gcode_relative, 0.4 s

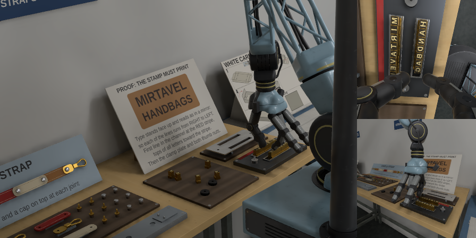R 517 -272 63, -4 -1 -100, -99 -13 5, 21, tips 0 -23 175, 30 124 157, 0 21 178, -30 123 158. Base. Camera -606 1072 809, 71 -61 -35, -67 -74 -6

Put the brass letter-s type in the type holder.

G91 G1 X33.5 Y77.5 Z1.8 A0.0 B-0.2 C19.3 S20.6
